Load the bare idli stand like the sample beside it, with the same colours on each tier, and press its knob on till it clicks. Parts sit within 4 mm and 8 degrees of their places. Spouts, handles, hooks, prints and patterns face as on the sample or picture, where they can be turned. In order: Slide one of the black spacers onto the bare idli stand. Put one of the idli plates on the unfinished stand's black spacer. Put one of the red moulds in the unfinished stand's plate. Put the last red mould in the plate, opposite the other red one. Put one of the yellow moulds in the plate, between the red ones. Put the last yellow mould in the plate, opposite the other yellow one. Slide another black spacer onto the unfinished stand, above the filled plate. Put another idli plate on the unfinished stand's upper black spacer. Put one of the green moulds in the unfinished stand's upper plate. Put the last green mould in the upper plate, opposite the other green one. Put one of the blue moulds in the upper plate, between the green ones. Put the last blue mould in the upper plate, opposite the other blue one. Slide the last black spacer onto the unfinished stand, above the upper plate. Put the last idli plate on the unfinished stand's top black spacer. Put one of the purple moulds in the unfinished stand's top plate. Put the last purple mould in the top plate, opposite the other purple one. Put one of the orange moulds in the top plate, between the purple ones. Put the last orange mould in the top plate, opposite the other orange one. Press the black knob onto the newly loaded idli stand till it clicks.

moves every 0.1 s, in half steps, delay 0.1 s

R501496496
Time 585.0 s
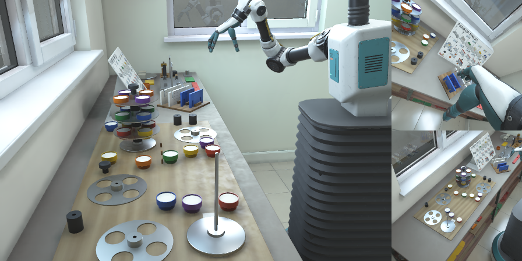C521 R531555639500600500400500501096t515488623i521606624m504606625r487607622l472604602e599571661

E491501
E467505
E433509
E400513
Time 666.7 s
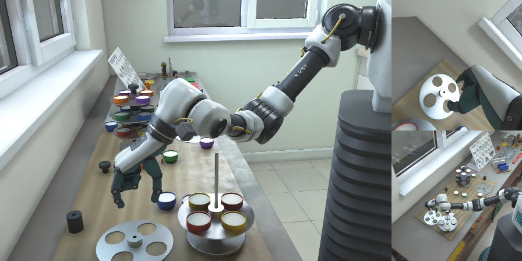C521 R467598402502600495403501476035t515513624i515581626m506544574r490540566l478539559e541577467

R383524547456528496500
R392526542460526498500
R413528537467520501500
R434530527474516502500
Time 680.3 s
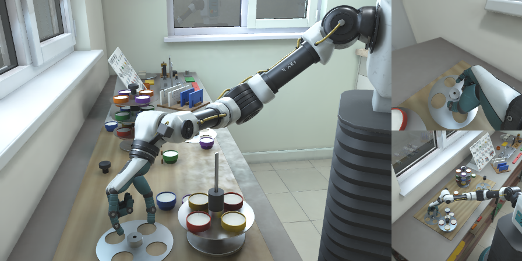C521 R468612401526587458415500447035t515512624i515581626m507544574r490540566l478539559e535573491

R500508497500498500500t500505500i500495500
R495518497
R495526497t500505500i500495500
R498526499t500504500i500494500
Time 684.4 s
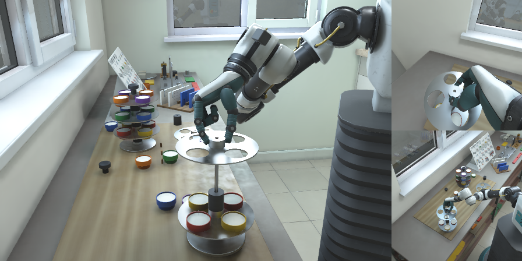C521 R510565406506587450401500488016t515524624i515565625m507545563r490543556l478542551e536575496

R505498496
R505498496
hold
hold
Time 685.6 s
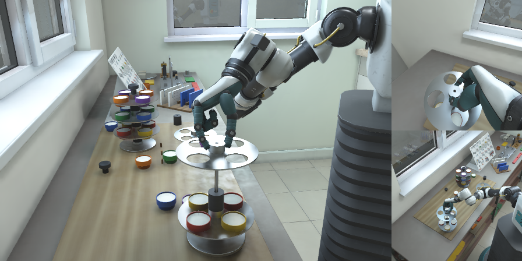C521 R510568406508587451401501485016t515524624i515565625m507545563r490543556l478542551e535573500

R504508498
hold
hold
hold
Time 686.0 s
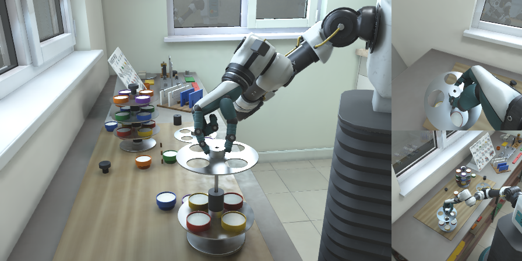C521 R510570406508587451401501485016t515524624i515565625m507545563r490543556l478542551e537575501

hold
R503496500
R503510500500498500500
R501534498502496501500
R501560498502496501500
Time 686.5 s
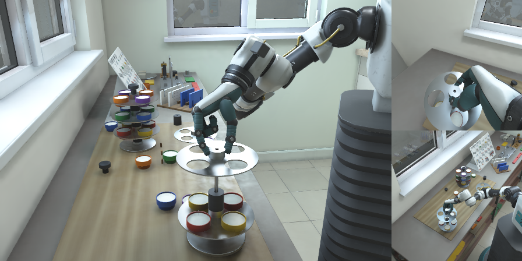C521 R510572406509587451401501484016t515524624i515565625m507545563r490543556l478542551e536574502

R504578498499496502500
R503576500499496502500
R503560500
R503534500
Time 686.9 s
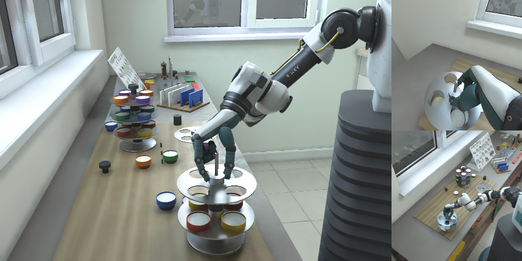C521 R510587406509587451402500481016t515524624i515565625m507545563r490543556l478542551e544581506

hold
R503498500500500500500
R503496500
hold
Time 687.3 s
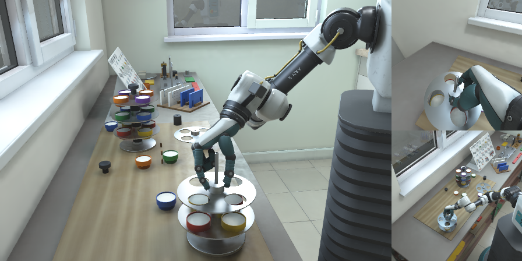C521 R510590406509587451402500481016t515524624i515565625m507545563r490543556l478542551e547583506

hold
hold
Rt503521494r500501500
R502494501
hold
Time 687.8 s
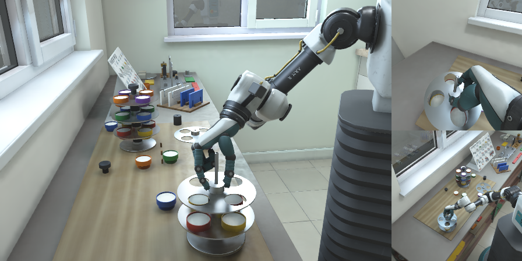C521 R510591406510587451402500481016t515524624i515565625m507545563r490543556l478542551e547583506

hold
hold
Rt501511498i501490497
R503498500t499500500i500499500
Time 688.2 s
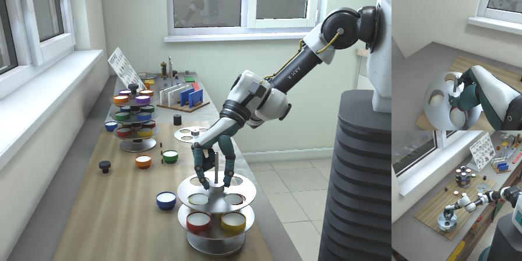C521 R510590406510587451402500481016t516524624i515565625m507545563r490543556l478542551e546583507

Rt500498500i500502500
Rt500496500i501504500
Rt500491500i500512500m500499503r500499502l500499501
R503496500t500480500i500523500m500499506r500498505l501497503
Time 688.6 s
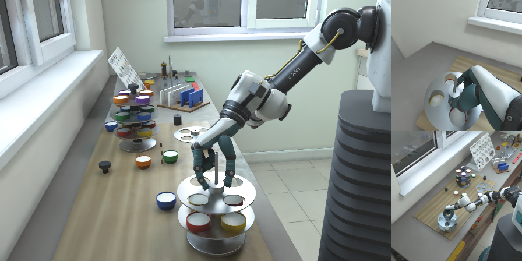C521 R510590406509587451402500481021t516520624i515569626m507545563r490543556l478542551e547583507

R501494498t500485500i500518500m500500506r500499504l500499504
R503488500m499500506r500497504l501499503
R503476502m499500505r500498504
R504458505m500500504l500500503
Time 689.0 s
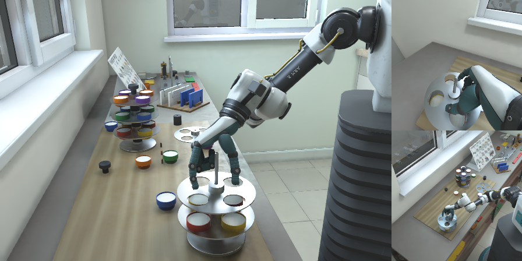C521 R510589406509587451402500481047t516504625i515589626m506544571r490540562l478539555e546582507

R505436511502504501500t499500500m500500502r500500502l500500503
R505416513502506501500m500500501r500500502
R501412506502508501500l501500502
R492418494503510500500r500501501
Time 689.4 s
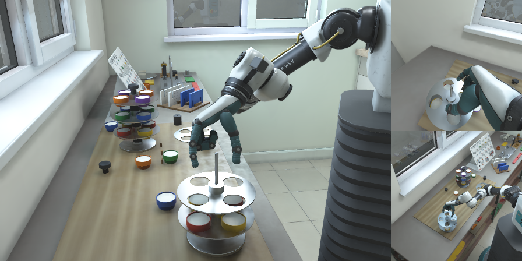C521 R510576409507587452401499484048t515504624i515589626m506544574r490539565l478539558e536571510

R474434482501510498500r500501501
R455452471500510500500
R435470471500510500500
R426482477500510500500
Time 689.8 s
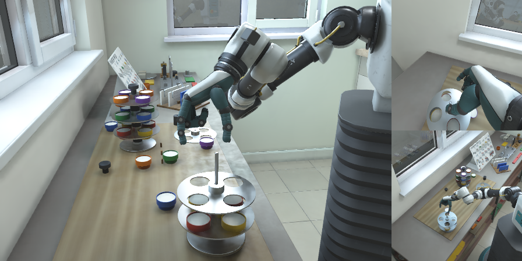C521 R503564405505587451400500491048t515504624i515589626m506544574r490540566l479539559e534572497

R430488488499510502500
R447492495499508502500
R472494498
hold
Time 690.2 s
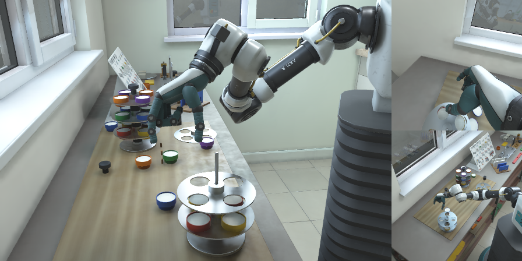C521 R490563403502587451400500496048t515504624i515589626m506544574r490540566l479539559e533572488

hold
hold
B500500497
B500500488
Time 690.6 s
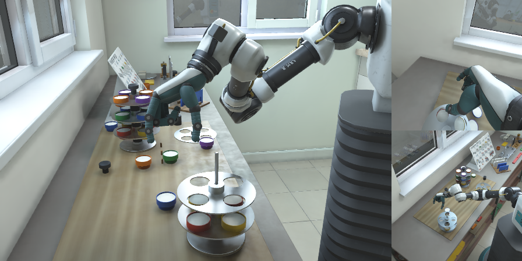C521 R489563403502587451400500497048t515504624i515589626m506544574r490540566l479539559e533572488

B501499474
B501499461
B501499450
B501499440
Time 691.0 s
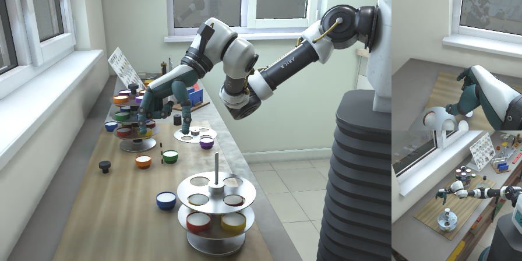C521 R483563416497587451400500506048t515504624i515589626m506544574r490540566l479539559e534572495

B501498431
B501498427
B502498425
B502498425
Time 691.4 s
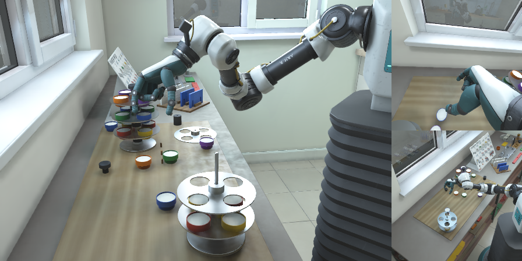C521 R473563451487587453403500526048t515504624i515589626m506544574r490540566l479539559e539571517

B501498427
R502496499 B501499434
B501499441
B501499451
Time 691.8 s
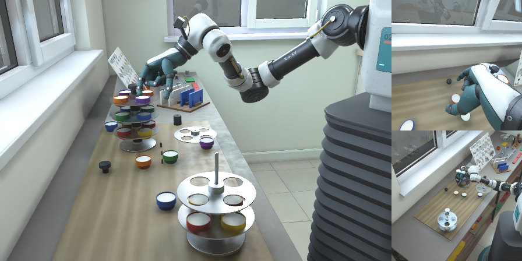C521 R470563487478587456411500546048t515504624i515589626m506544574r490540566l479539559e549572538

B501499463
B501499476
B500500490
hold
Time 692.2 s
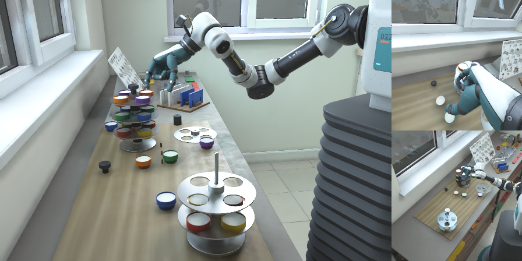C521 R472563504473587459416500554048t515504624i515589626m506544574r490540566l479539559e556571548

hold
hold
hold
hold
R490494512500498500500
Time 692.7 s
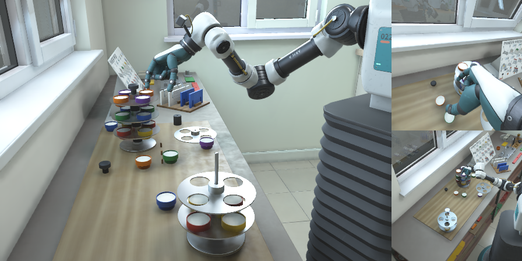C521 R472563503474587459416500554048t515504624i515589626m506544574r490540566l479539559e556572548

R476490530500494500500
R456484554500490500500
R439482573500486500500
R429480589500484500500
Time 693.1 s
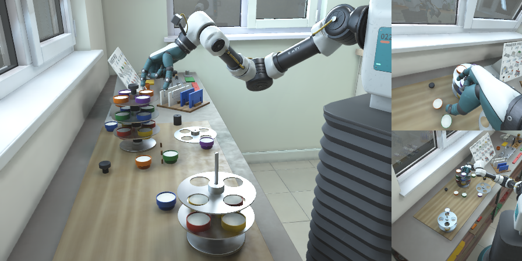C521 R467562509475587458414500551048t515504624i515589626m506544574r490540566l479539559e556564557

R425484599502482500500
R429490607504482500500
R435500611504484500500
R445512618504484500500
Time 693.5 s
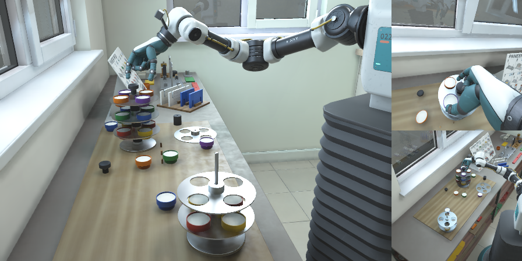C521 R452560528482588456408501540048t515504624i515589626m506544574r490540566l479539559e555550566

R457526620502486502500
R471542616500488502500
R483558610500490502500
R497580592
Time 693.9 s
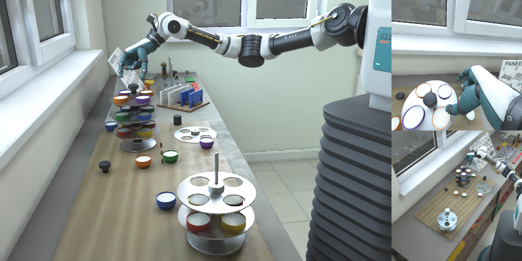C521 R443565552486588455405500531048t515504624i515589626m506544574r490540566l479539559e552546564

R509598574500496502500
R522610556
R530616544500502500500
R534610532502504500500
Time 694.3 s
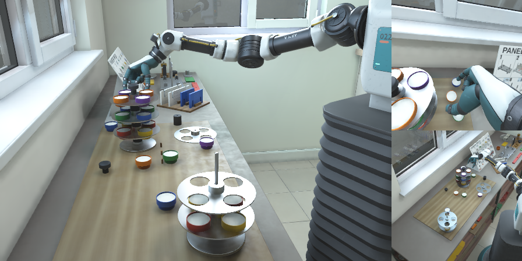C521 R443584568487588454404500527048t515504624i515589626m506544574r490540566l479539559e552547564

R534596522502504500500
R528578514502504500500
R520556506
R512528500
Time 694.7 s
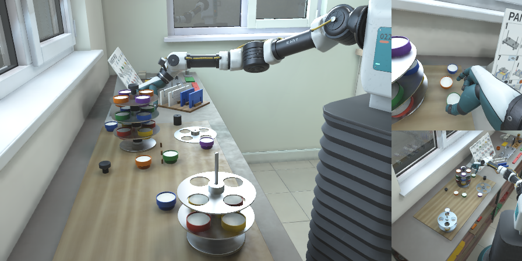C521 R448605574487588455404500529048t515504624i515589626m506544574r490540566l479539559e556553565

hold
hold
hold
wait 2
R508494496
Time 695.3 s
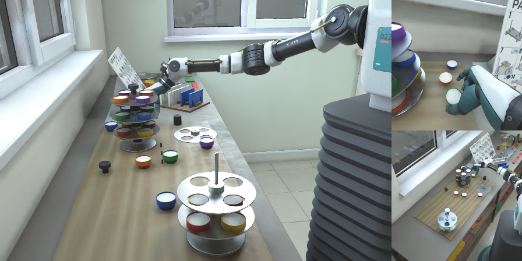C521 R449609574486588455404500530048t515504624i515589626m506544574r490540566l479539559e556554564

hold
hold
hold
R506506500t500504500i500496500
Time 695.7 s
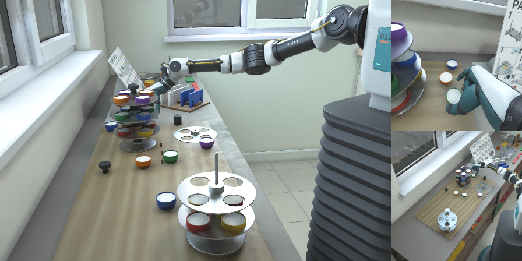C521 R449609574486588455404500529048t515504624i515589626m506544574r490540566l479539559e557554565

R508518502498502500500
R510526502t500504500i500496500
R508524500t500504500i500496500
R506518498t500504500i500496500
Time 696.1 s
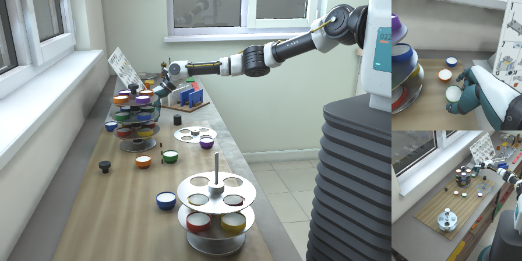C521 R450614575486588455405501530041t515508624i515585626m506544574r490540566l479539559e556555564

R504510496i500496500
R506504496t500504500i500496500
Ri500495500
Rt500504500i499495500
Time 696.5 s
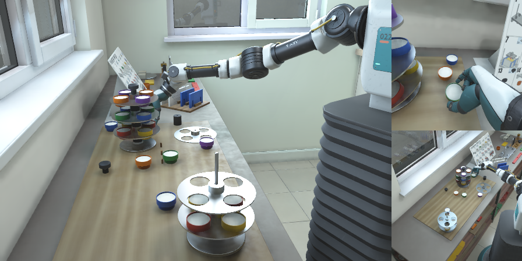C521 R450617575486588455405501530034t515512624i515579626m506544574r490540566l479539559e554557561

Rt500504500i499495500
Rt500499500i500498500
Rt501504499i501494499r500500499
R506492498t501511499i501489498m500500497r500500497l500500498
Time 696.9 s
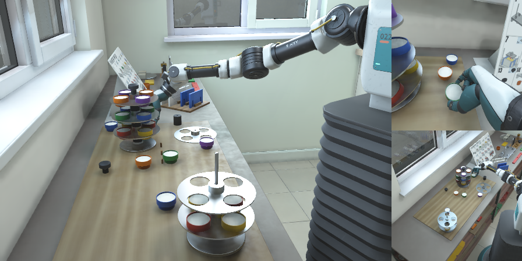C521 R450617575486588455405501530032t515513625i515576626m506544574r490540566l479539559e554557561

R506488498t501516498i501486497
R504478496500500502500m500500497r500500497l501500497
R500466494t501516498i502485497m500500497r500500497
R494440492496498502500m500500497r500500497l501501498
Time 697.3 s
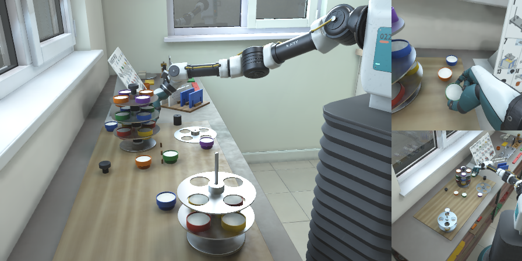C521 R450615575486588455405500530029t515515624i515574625m506544571r490540563l479539557e555556562

R488416488492498502500m500500497r500500497l500500498
R476392480488500504500
R466386472484500506500m500500497r500501497l500500498
R460390470482500506500
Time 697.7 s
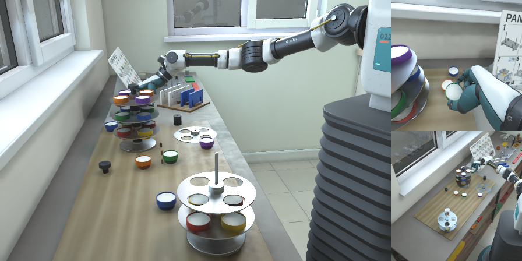C521 R445598572484585449405500530029t515515624i515574625m506544567r490540559l479540554e554551564

R462408468482500506500m500500497r500501498l500501498
R462414462484502506500
R460408456484506506500
R458398446484508506500m500501499r500501499l500501499
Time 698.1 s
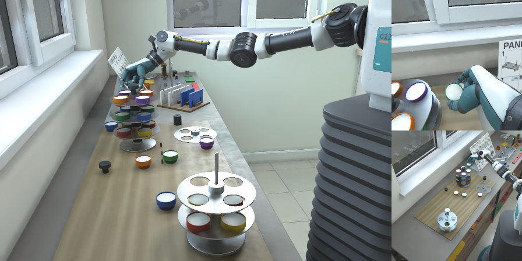C521 R436579566481577439405500531029t515515624i515574625m506544564r490541557l478541552e544544556

R461400430486508506500
R467412416490508506500
R483440412494506502500r499501499
R497460414498504500500
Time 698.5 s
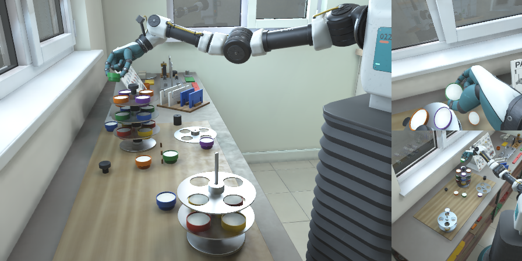C521 R427561551475571434407500536029t515515624i515574625m506545563r490542556l478542551e538539547

R513476412502502500500
R531486404506502498500
R547496394510500496500
R567500395512500496500
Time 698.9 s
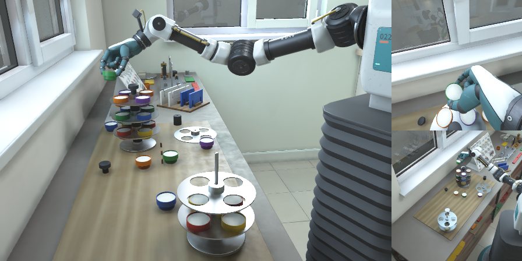C521 R429558533474573437407500538029t515515624i515574625m506545563r490543556l478542551e541549547

R585504397512498496500
R603510409512496494500
R611514421512494494500
R617522433512494494500
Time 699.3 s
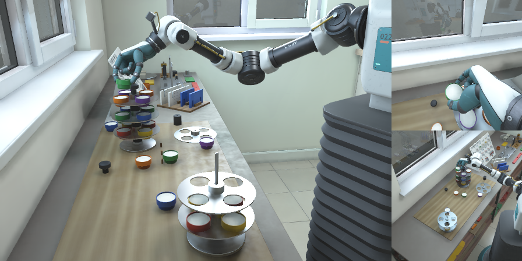C521 R446560514477579443407500537029t515515624i515574625m506545563r490543556l478542551e549559552

R621530441512496494500
R620538449512496494500
R618544453512494494500
R606544459510494494500
